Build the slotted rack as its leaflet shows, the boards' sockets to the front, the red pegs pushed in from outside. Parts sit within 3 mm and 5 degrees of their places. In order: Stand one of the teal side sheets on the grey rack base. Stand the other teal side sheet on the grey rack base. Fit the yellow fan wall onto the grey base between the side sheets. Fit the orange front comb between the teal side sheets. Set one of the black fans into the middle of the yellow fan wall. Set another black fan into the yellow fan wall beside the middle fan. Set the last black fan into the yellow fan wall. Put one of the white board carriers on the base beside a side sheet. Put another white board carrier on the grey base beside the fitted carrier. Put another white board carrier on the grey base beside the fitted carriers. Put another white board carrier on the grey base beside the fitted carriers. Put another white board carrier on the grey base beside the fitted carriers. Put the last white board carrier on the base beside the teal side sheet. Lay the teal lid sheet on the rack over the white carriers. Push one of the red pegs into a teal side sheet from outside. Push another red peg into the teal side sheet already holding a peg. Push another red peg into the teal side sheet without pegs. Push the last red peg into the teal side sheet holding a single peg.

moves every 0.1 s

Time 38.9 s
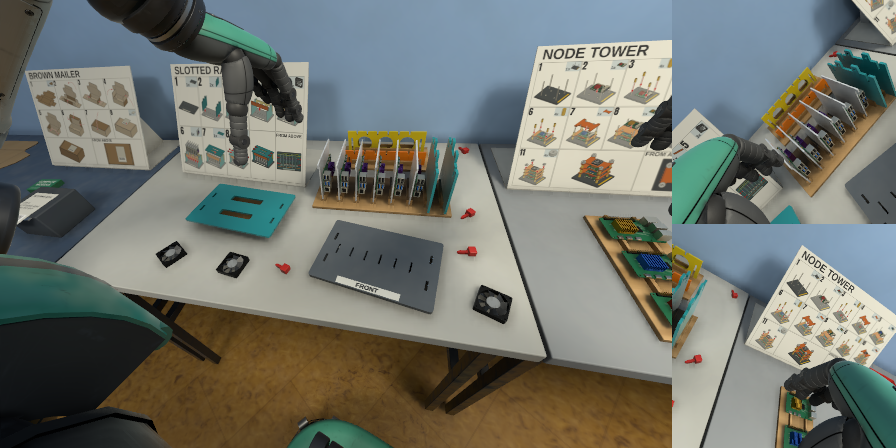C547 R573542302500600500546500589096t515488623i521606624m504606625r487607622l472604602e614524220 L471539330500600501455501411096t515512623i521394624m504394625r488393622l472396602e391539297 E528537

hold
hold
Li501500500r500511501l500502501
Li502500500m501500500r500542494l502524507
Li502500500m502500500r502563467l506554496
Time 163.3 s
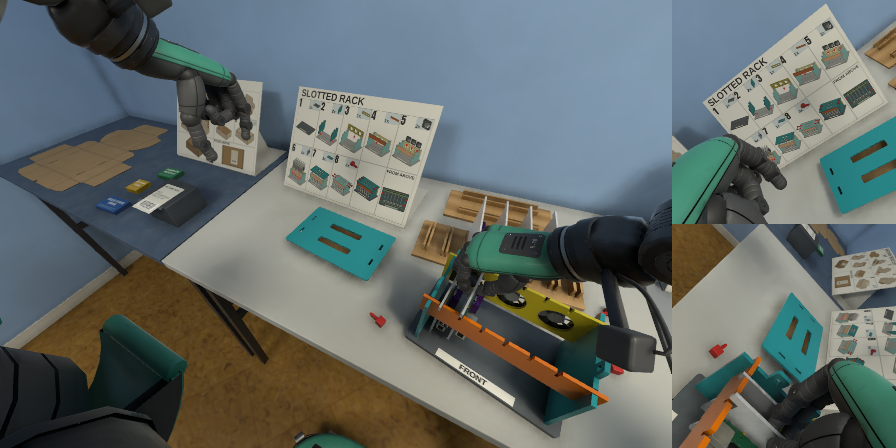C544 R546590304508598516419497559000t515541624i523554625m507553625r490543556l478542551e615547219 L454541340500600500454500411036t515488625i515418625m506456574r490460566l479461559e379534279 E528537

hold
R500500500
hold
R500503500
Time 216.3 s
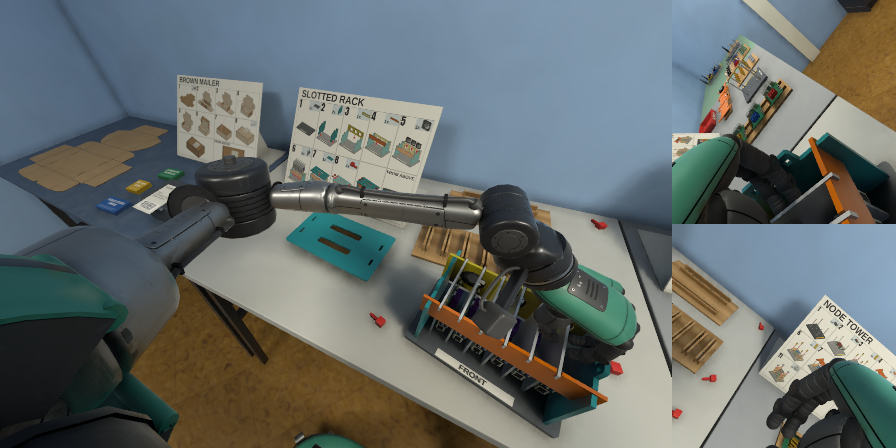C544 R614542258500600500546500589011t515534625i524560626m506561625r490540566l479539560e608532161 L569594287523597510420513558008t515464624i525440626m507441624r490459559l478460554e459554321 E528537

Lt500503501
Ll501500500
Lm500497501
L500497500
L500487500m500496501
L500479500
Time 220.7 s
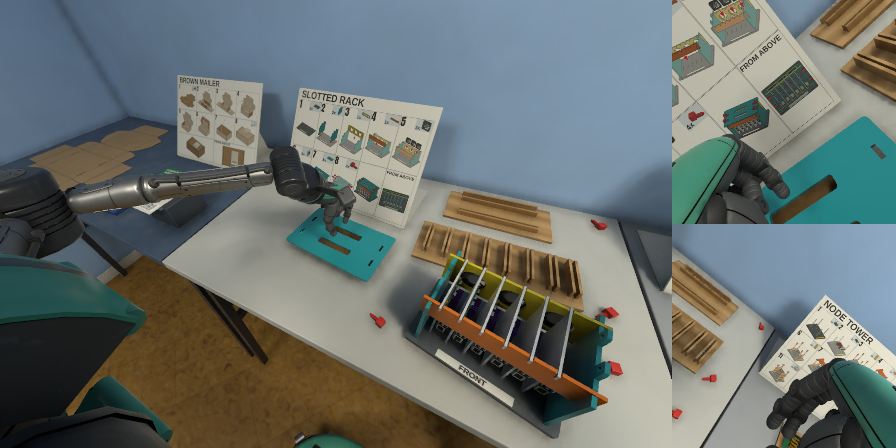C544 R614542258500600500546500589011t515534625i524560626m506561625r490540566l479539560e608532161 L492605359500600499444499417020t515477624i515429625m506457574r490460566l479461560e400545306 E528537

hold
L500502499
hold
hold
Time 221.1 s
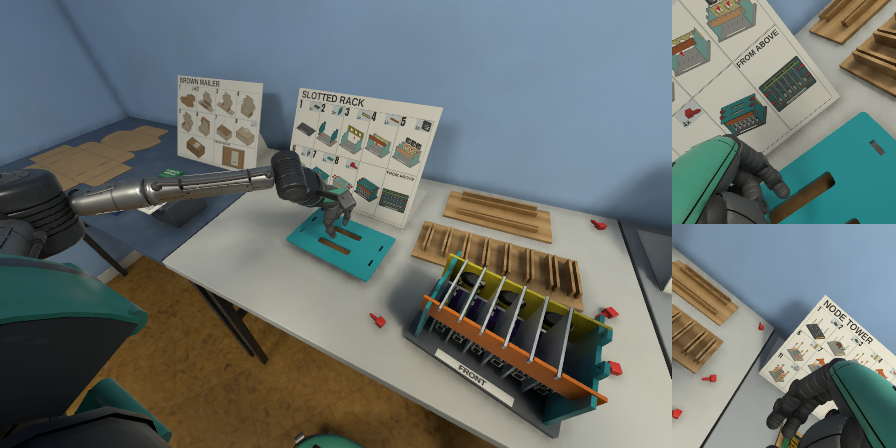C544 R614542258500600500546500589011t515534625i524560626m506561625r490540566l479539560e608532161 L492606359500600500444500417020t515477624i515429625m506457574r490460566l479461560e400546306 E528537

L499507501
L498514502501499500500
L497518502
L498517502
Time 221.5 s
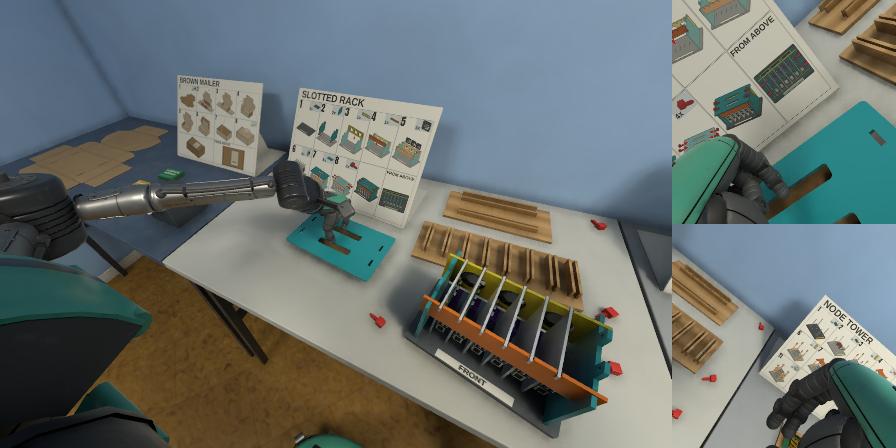C544 R614542258500600500546500589011t515534625i524560626m506561625r490540566l479539560e608532161 L491611360500600500444500417020t515477624i515429625m506457574r490460566l479461560e400547306 E528537

L499515501
L499511500
L500507500
L500504500
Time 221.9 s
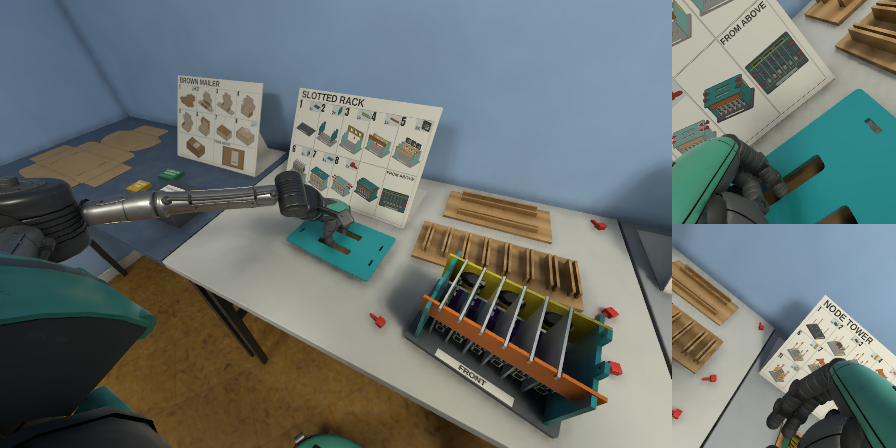C544 R614542258500600500546500589011t515534625i524560626m506561625r490540566l479539560e608532161 L491616360500600500444500417020t515478624i515429625m506457574r490460566l479461560e400548306 E528537

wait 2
Lt500498500i500503500
Lt500496500i500505500
Lt500496500i500505500
Lr500499500
Lt500492498i501509498m500500497r500499498l500500498
Lt501486497i502514496r500500497l500500497
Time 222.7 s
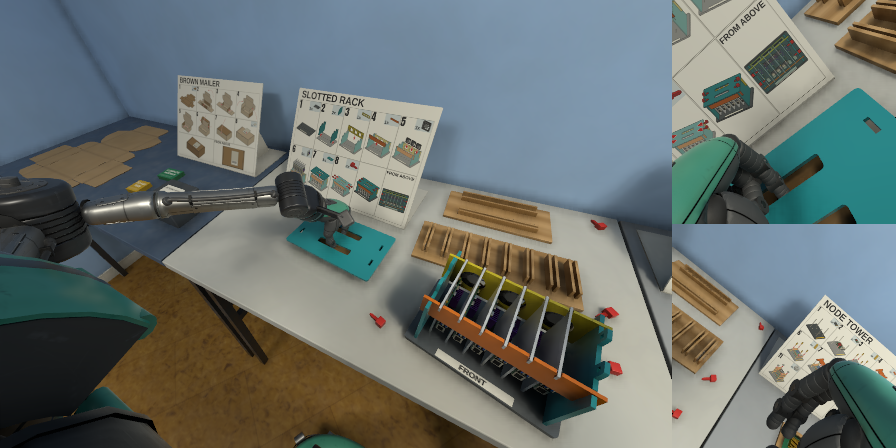C544 R614542258500600500546500589011t515534625i524560626m506561625r490540566l479539560e608532161 L490616360500600500444500417017t515476624i515431626m506457573r490460565l479461558e401548306 E528537

Lm500500497r500500497
Lt501484496i502515496m500500497r500500497l500500497
Lm500500497r500500497
Lm500500497r500500497l501499498
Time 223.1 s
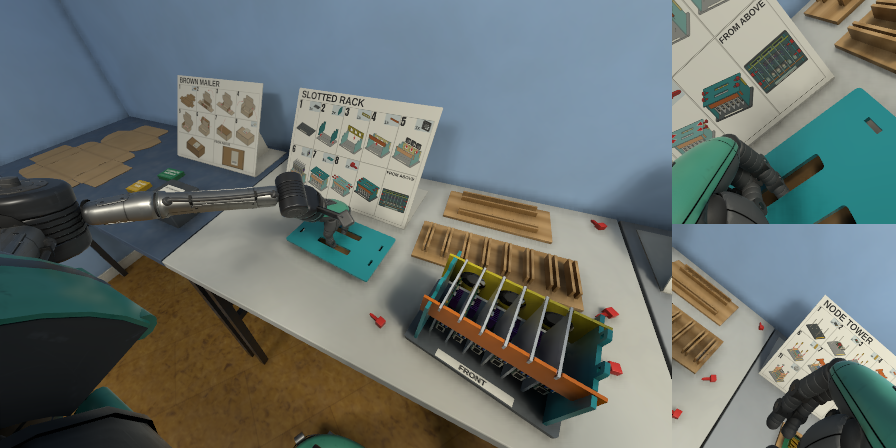C544 R614542258500600500546500589011t515534625i524560626m506561625r490540566l479539560e608532161 L490616360500600500444500417016t515475624i515432625m506457569r491460561l479461555e401549306 E528537

Lm500500497r500500497l501499498
hold
Lm500500497r499499497l500500498
hold
hold
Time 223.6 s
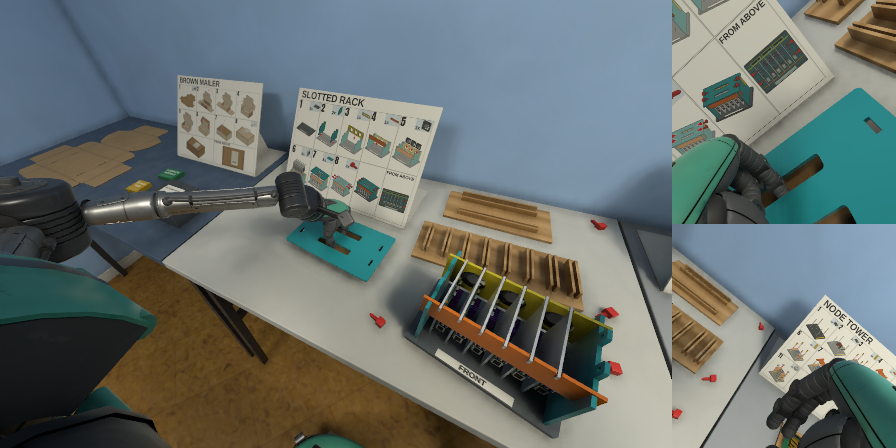C544 R614542258500600500546500589011t515534625i524560626m506561625r490540566l479539560e608532161 L490616360500600500444500417016t515475624i515432625m506457565r490459557l479460552e401549306 E528537

L500488500m500499498r500499499l500499499
L500474499
L503457497
L509446491m500499499r500498499l500499499e499485502
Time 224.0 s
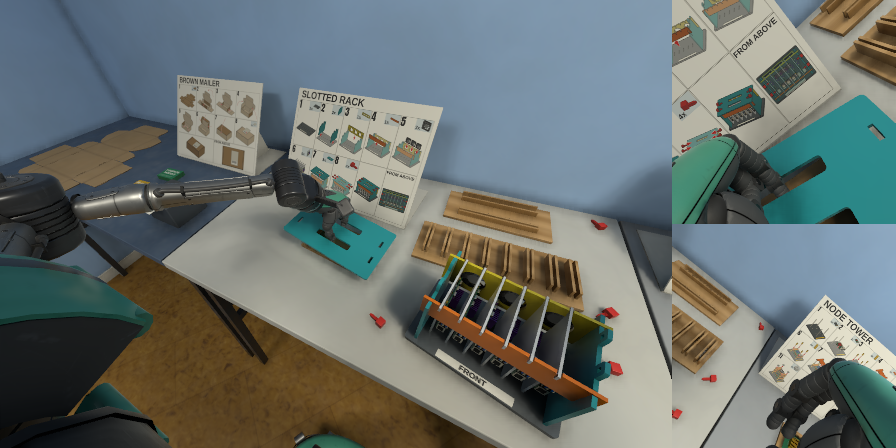C544 R614542258500600500546500589011t515534625i524560626m506561625r490540566l479539560e608532161 L491607359500600500444500417016t515475624i515432625m506456563r490459557l479459551e399546305 E528537

L520444481500501500500
L530449471
L539460463500502500500
L543469459500502500500
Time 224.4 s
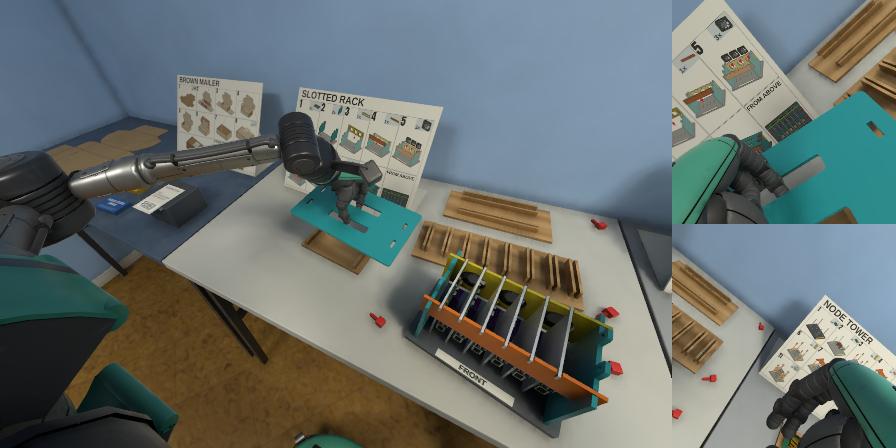C544 R614542258500600500546500589011t515534625i524560626m506561625r490540566l479539560e608532161 L502586349500600501443501418017t515475624i515432625m506455562r490457556l478458551e404542310 E528537

L546476456500502501500e540499525
L547480455500502501500e546497525
L548485454500502500500e552498522
L548490453500502500500e556500519
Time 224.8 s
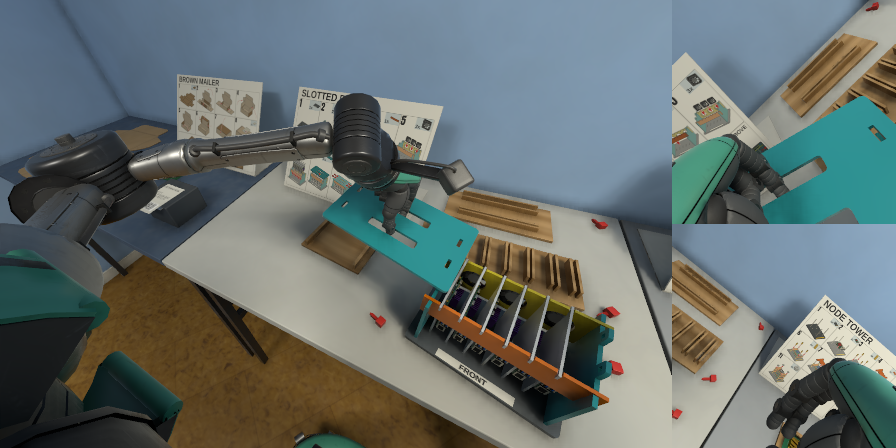C544 R614541258500600500546500589011t515534625i524560626m506561625r490540566l479539560e608532161 L521578331500600501441501419017t515475624i515432625m506455562r490457556l478458551e422542320 E528537

L548496452e561501515
L548501453500502500500e564503510
L547504455e563503504
L544507458500502500500e560503498
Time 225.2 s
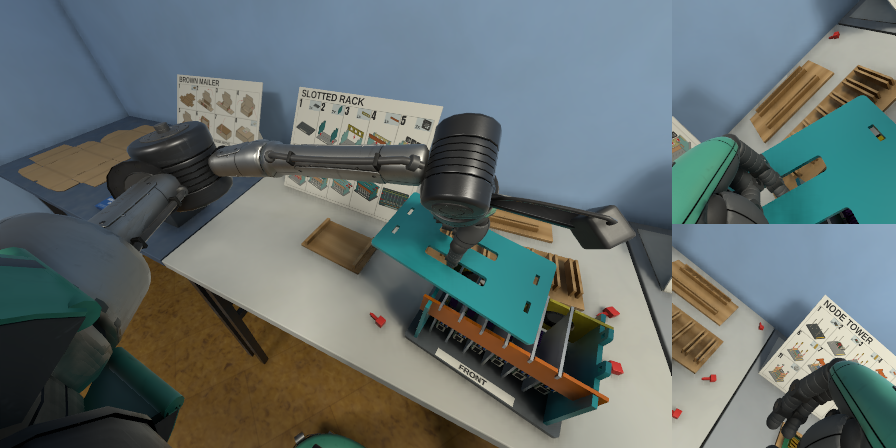C544 R614541258500600500546500589011t515534625i524560626m506561625r490540566l479539560e608532161 L541578312500600501439501420017t515475624i515432625m506455562r490457556l478458551e448543324 E528537

L537507463e550502495
L529505470501501499500
L520504479
L514502487500501499500
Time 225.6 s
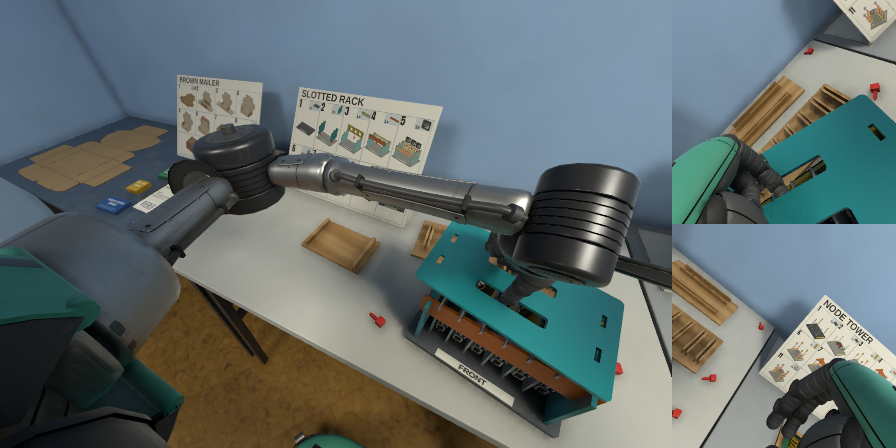C544 R614542258500600500546500589011t515534625i524560626m506561625r490540566l479539560e608532161 L554581300500600502438502421017t515475624i515432625m506455562r490457556l478458551e465544322 E528537

L507501493
hold
hold
L499499500500500500500
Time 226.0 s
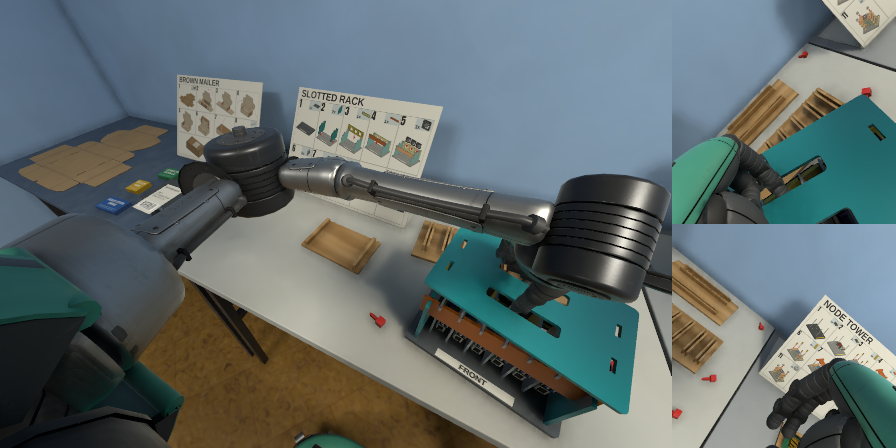C544 R614541258500600500546500589011t515534625i524560626m506561625r490540566l479539560e608532161 L556581298500600502438502422017t515475624i515432625m506455562r490457556l478458551e467544321 E528537

Lt503485496
L499501501498500499500
L499503501496499498500
L498504501495499498500
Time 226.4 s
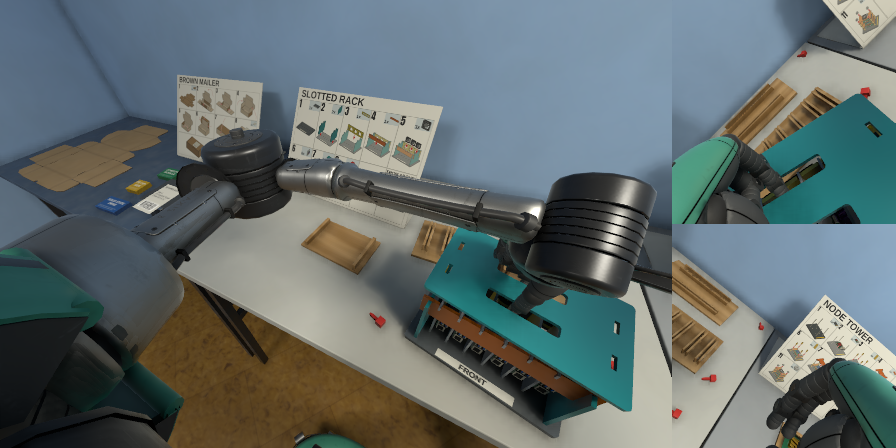C544 R614542258499600500546500589011t515534625i524560626m506561625r490540566l479539560e608532161 L556582298501600499438500421016t516475624i515432625m506455562r490457556l478458551e466545322 E528537

L498504500495499498500
L498504501494499497500t500485496
L498504501494499497500
L499504501495500498500
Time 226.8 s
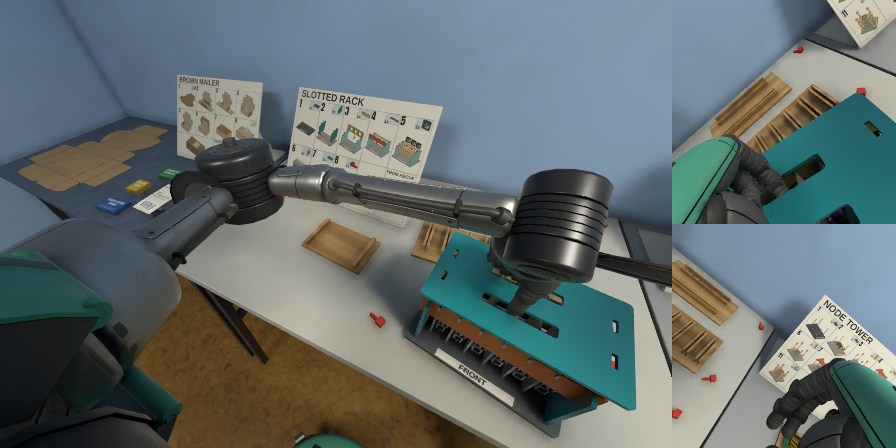C544 R614541258500600500546500589011t515534625i524560626m506561625r490540566l479539560e608532161 L555584298505600491439496421016t516475624i515432625m506455562r490457556l478458551e462548322 E528537

L499503500496500498500
hold
hold
L500499500
hold
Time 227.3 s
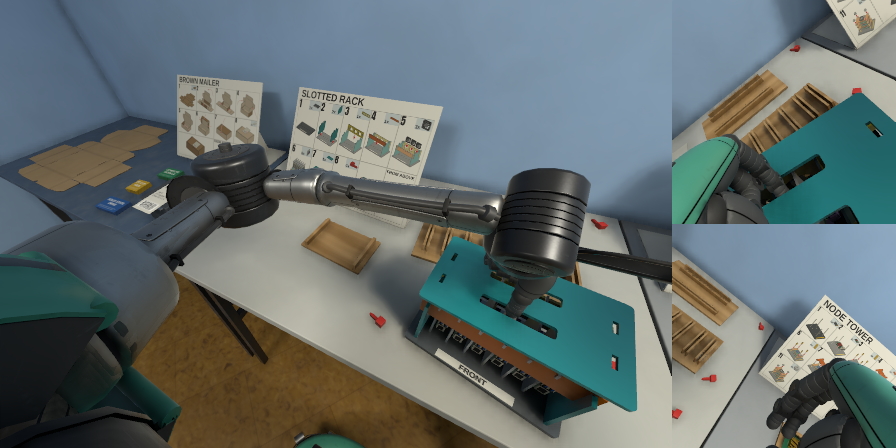C544 R614541258500600500546500589011t515534625i524560626m506561625r490540566l479539560e608532161 L555585298507599488439495421016t515475624i515432625m506455562r490457556l478458551e461549322 E528537

hold
L500501500500501500500
L500501500500502500500
L500502500500502500500
L500502500
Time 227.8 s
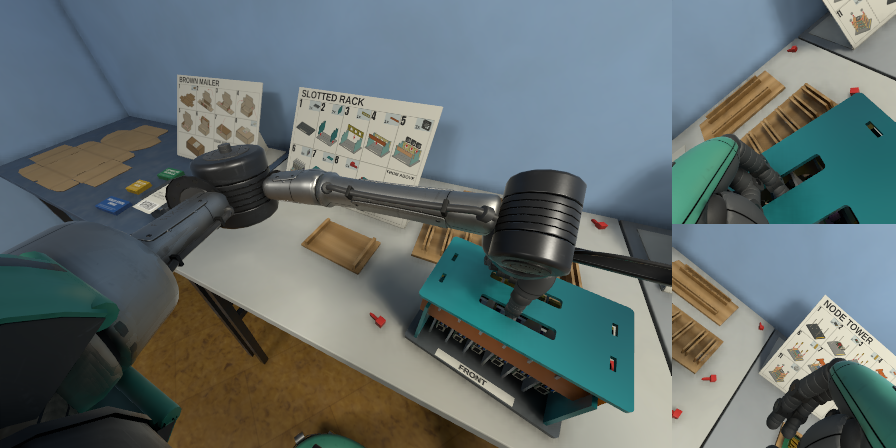C544 R614541258500600500546500589011t515534625i524560626m506561625r490540566l479539560e608532161 L555586298506599488438494422016t515475624i515432625m506455562r490457556l478458551e460550322 E528537

L500502501
L500501501
L499501499
L498501498
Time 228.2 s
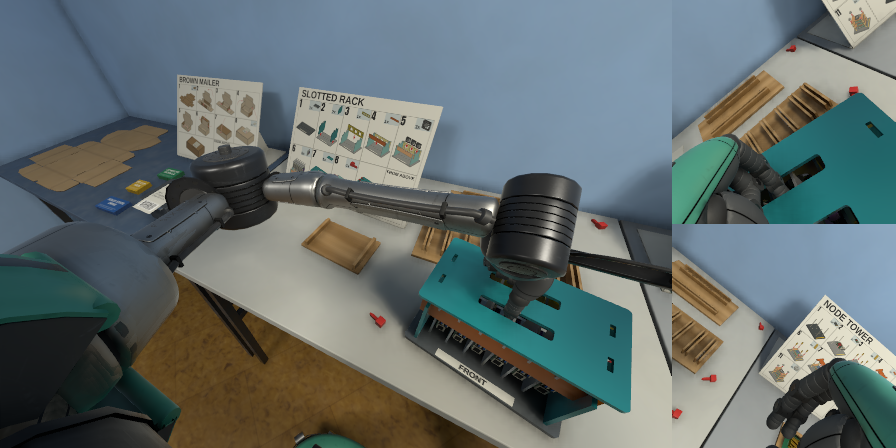C544 R614541258500600500546500589011t515534625i524560626m506561625r490540566l479539560e608532161 L555587298506599488437495422016t515475624i515432625m506455562r490457556l478458551e460550322 E528537

L499501499
L501501502
L501501501
L498501498
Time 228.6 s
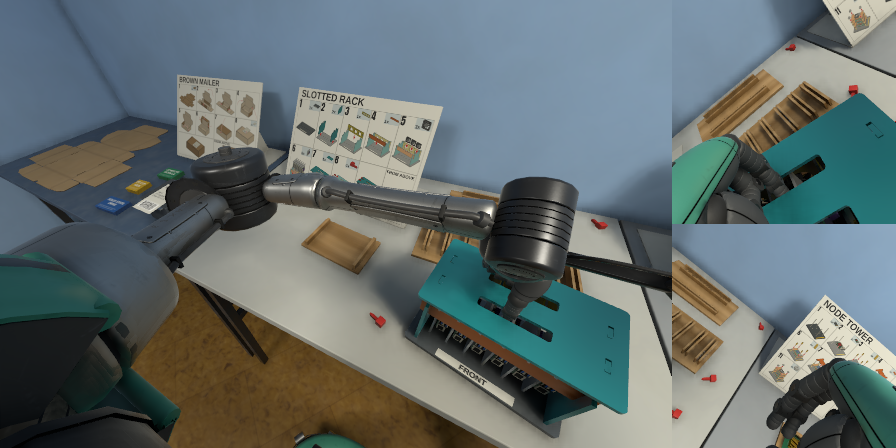C544 R614541258500600500546500589011t515534625i524560626m506561625r490540566l479539560e608532161 L555588298506599488437494422017t515475624i515432625m506455562r490457556l478458551e460551322 E528537

L498502498
L499504499
L499505500
L499505500
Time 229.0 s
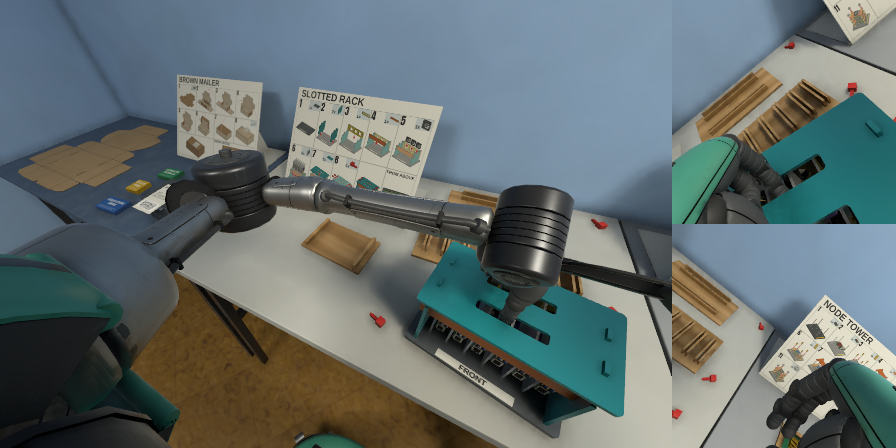C544 R614542258500600500546500589011t515534625i524560626m506561625r490540566l479539560e608532161 L555589298506599488437494422016t515474624i515432625m506455562r490457556l478458551e459551322 E528537

L500505501
hold
L500501500
hold
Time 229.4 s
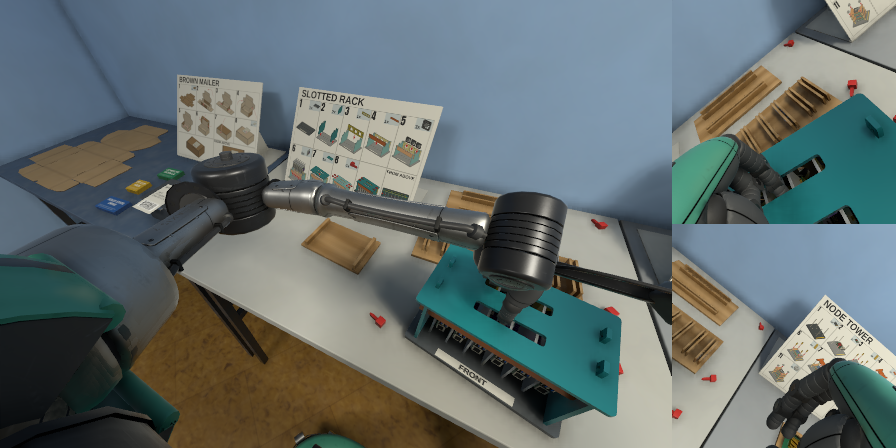C544 R614541258500600500546500589011t515534625i524560626m506561625r490540566l479539560e608532161 L555591298506599488437494422016t515474624i515432625m506455562r490457556l478458551e459552322 E528537

hold
Lt500488497i502513497
Lt500495499i501505499
Lt500501500i500499500
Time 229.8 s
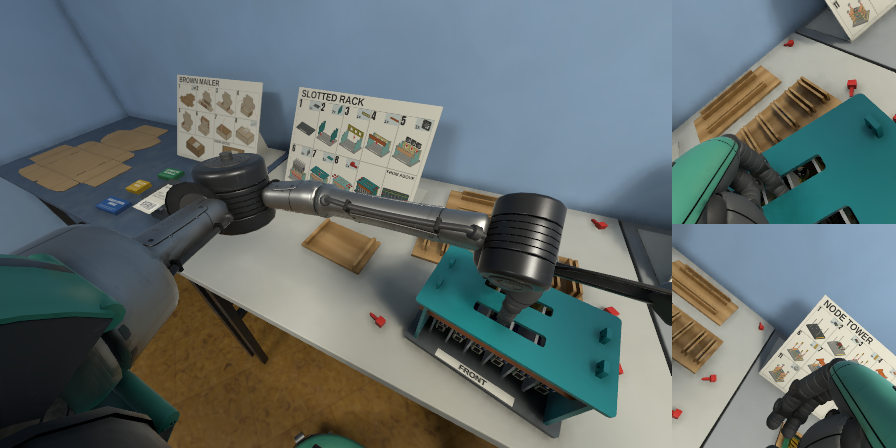C544 R614541258500600500546500589011t515534625i524560626m506561625r490540566l479539560e608532161 L555591298506599488437495422017t515475624i515432625m506455562r490457556l478458551e459552322 E528537

Lt500501500i500499500
Lt500501500i500499500
L500500500
hold
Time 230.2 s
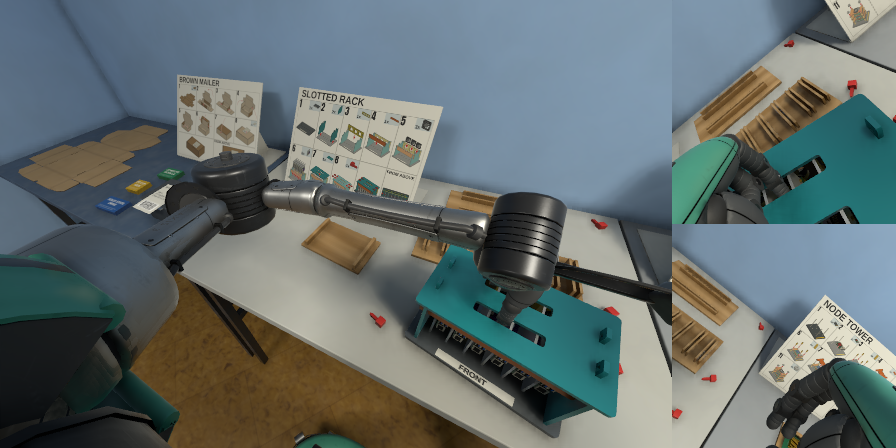C544 R614541258500600500546500589011t515534625i524560626m506561625r490540566l479539560e608532161 L555591298506599488437495422020t515477624i515430626m506455562r490457556l478458551e459552322 E528537

hold
R500489500
R500480500
R499477500
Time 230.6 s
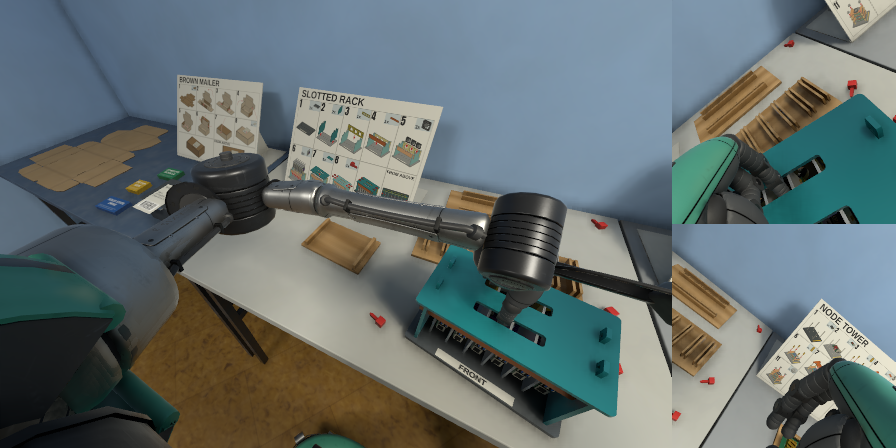C544 R614536258499600500546500589011t515534625i524560626m506561625r490540566l479539560e609532163 L555591298506599488437495422020t515477624i515429626m506455562r490457556l478458551e459552322 E528537

R500482500
R500489500
Li500501499
hold
hold
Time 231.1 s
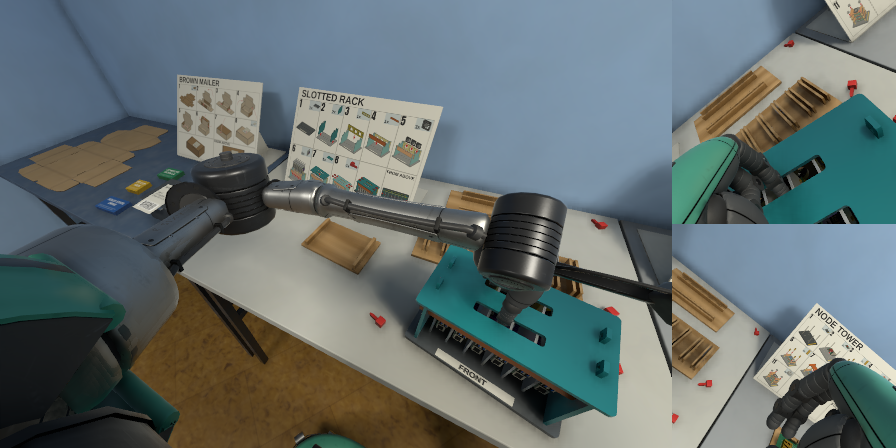C544 R614533258500600500546500589011t515534625i524560626m506561625r490540566l479539560e611531167 L555591298506599488437495422020t515477624i515430625m506455562r490457556l478458551e459552322 E528537

Ri500501500
Rt500495501i500507502m500497498
Rt499481503i498522503m499486485
Rt500466501i496534501m499481466
Rt500463497i493535496m499488458
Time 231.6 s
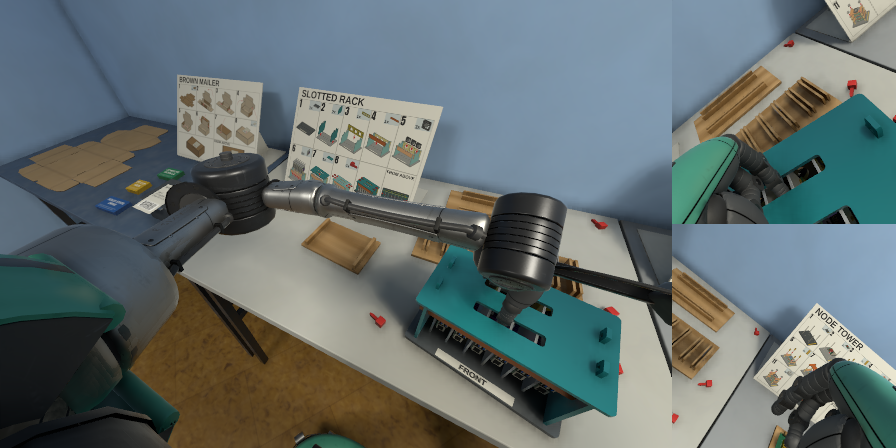C544 R614533258500600500546500589034t514515628i522583629m505545607r490540566l479539560e611531166 L555591298506599488437495422020t515477624i515430625m506455562r490457556l478458551e459552322 E528537

Rt501473496i495523495m501499469 Li500501501
Ri495511497m501502485
Rm501501495
hold
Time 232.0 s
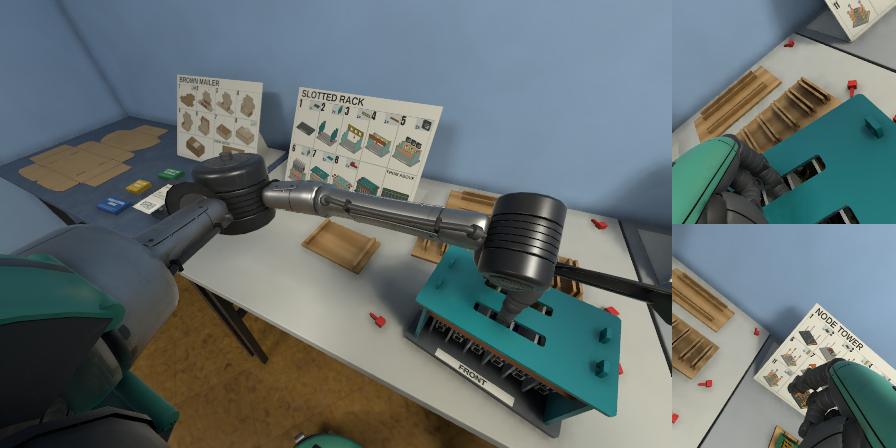C544 R614533258500600500546500589071t515488623i515605624m506543575r490540566l479539560e610531166 L555591298506599488437495422020t515477624i515430626m506455562r490457556l478458551e459552322 E528537

Ri500501500
R497501501500498500500t500509501i500489502 L499496500i500501499
R490504504500493500500t500514501i500483502 L497486501e498491502
R482509508500486500500t500515501i500485501 L489476504e492486504
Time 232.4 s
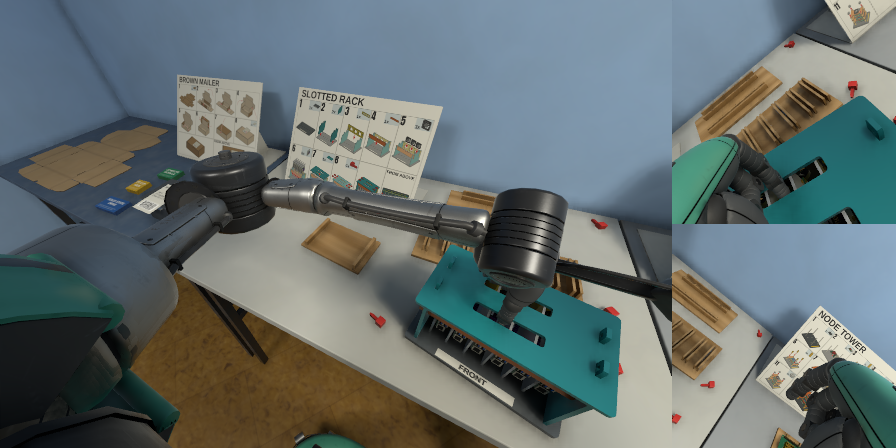C544 R612534259500600500542500591057t515497624i515594626m506544575r490540566l479539560e610531166 L554589298506599488437494422020t515477624i515429625m506455562r490457556l478458551e459551322 E528537

R472515513500478500500t500513500i500489500 L474470511501499501500e477484506
R464519517500472500500t500513500i500488500 L458471518501497501500i500499500m500501505r500501502l500501501e462486505
R458520520500468500500t500513500i500488500 L448472523501497501500m500501506r500502506l501502505e450486502
R457522520500467500500t500512500i500488500 L443475524501497501500m500500506r500501504l500502504e442487498
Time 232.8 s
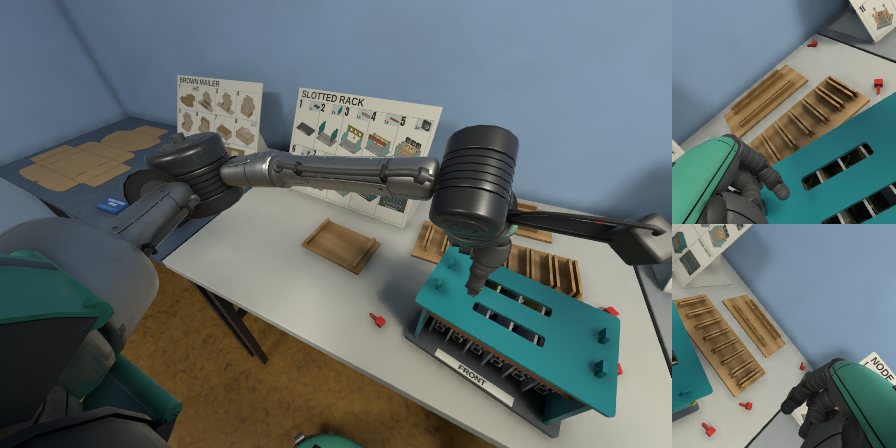C544 R599541265500600499507501600033t515513624i515579626m506543575r490540566l479539560e611531168 L540577305506599489440495420019t515477624i515430625m506456566r490458558l478459552e445545324 E528537

R458522520501467501500t500510500i500489500 L443475524502497502500m500500506r500503504l501501506
R459522520501468501500t500509500i500495500 L443476524502496502500m500501505r500502504
R459522520501468500500t500499500i500497500 L443476524502496502500m500501504l500500504
R458522520500467500500t500504499i500492498m500500498r500500499l500500499 L442476524502497502500m500500502l500500502
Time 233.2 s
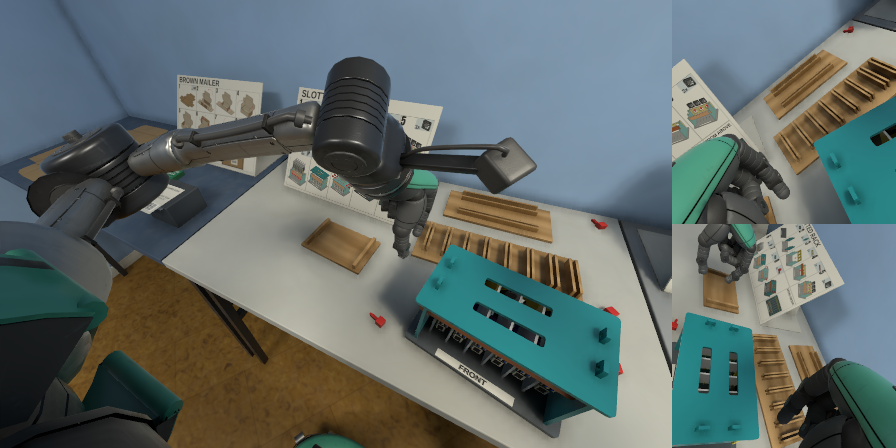C544 R584549273500600500467500594018t515524624i515570626m506543575r490540566l479539560e615532178 L519568313505600492443497418019t515477624i515429625m506457572r490461563l479461558e420540319 E528537

R458522520500467501500t500502500i500498500m500500499r500500501l501500500 L442476525501497502500r500500502
R458523520500468501500t500505499i500496499r499500500e508505545 L442476525501497502500m500500501
R459522520501468500500t500499500i500502500m500500501r500500501 L442476525502497502500r500499501
R459521519501468500500t499500500i500502500 L443475524502497502500
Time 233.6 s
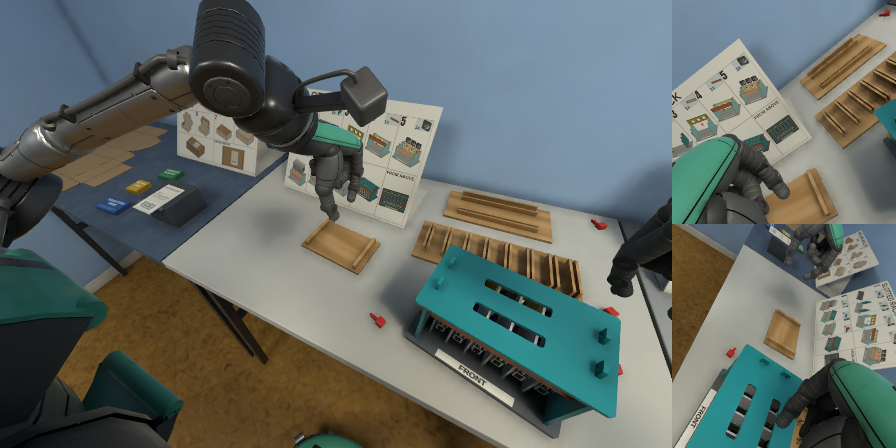C544 R565559282500600500424500565013t515526624i515565625m506543573r490540566l479539560e619535196 L492558324503600495447498415019t515477624i515429625m507457574r490460566l479461560e396535304 E528537

R459522519500468501500 L443476524502496502500
R459522520500468501500 L444476524
R458522520501467500500 L447477523501497501500
R458522520501467500500e482511559 L452479521502497501500e483497468
